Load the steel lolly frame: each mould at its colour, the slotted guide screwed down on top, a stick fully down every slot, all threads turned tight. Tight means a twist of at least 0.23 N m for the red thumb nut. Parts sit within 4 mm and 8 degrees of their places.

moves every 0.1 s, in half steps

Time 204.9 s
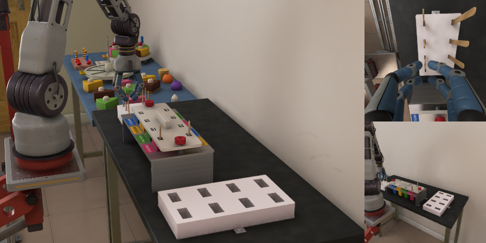C521 R451649708500600500595500531008t518488647i518512647m482512647r482488647e419519650

Rt500505500i500495500m500494500r500505500
Rt500505500i500494500m500494500r500505500
Rt500505500m500494500r500505500
Rt500501499i500498499m500498499r500501499
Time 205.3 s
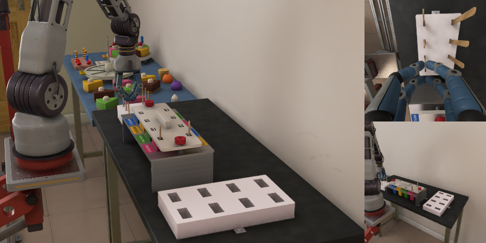C521 R451649708500600500595500531000t518493647i518508648m482507647r482492647e419519650

Rt500509495i500486493m500487493r500513493
Rt500518490i500474484m500475485r500525485
Rt500524486i500467478m500468478r500532479
hold
R500498500
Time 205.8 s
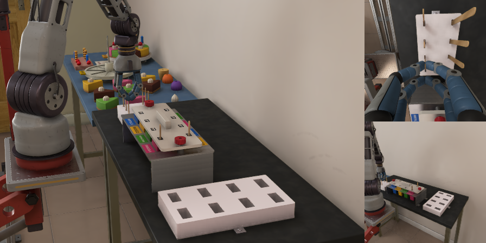C521 R451649708500600500595500531000t518495646i518506646m482504645r482495645e419519650

R500486500
R500470500
R500444500
R500420500
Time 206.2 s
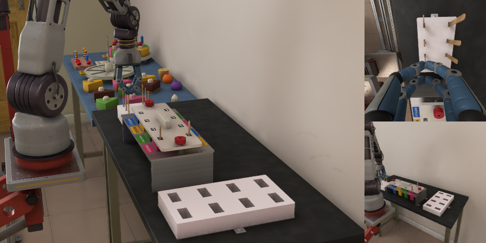C521 R451641708500600500595500531000t518495646i518506646m482504645r482495645e417517646

R500400498
R503394492
R507398477
R512406459
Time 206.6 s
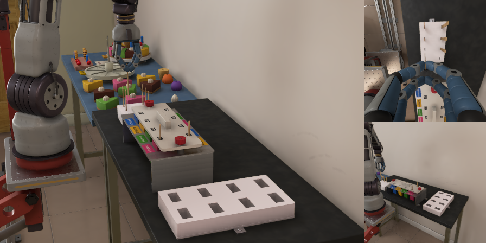C521 R452620705500600500595500531000t518495646i518506646m482504645r482495645e410513634

R521426436
R526446417
R530472401
R532488397
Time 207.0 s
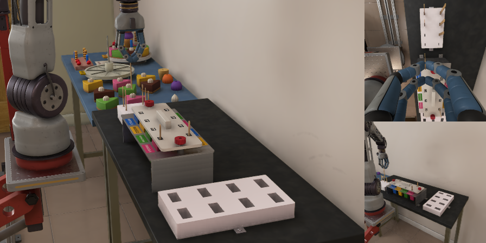C521 R457610687500600501595500531000t518495646i518506646m482504645r482495645e403510620

R535498394
R533500393
R533500393
R532502395
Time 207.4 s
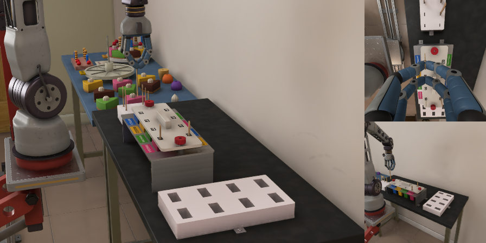C521 R464610666499600501595500531000t518495646i518506646m482504645r482495645e396510612

R532502395
R532502395
R535500394
R535500394
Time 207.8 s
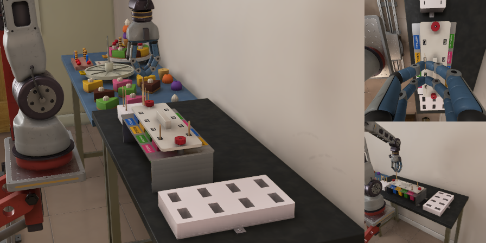C521 R471610644499600501595500531000t518495646i518506646m482504645r482495645e391510610

R535502394
R532506397
R529516409
R524528427
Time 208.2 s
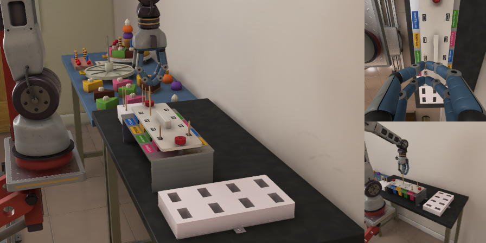C521 R477612625500600501595500531000t518495646i518506646m482504645r482495645e391510612

R518536454
R509534479
R503522494
hold
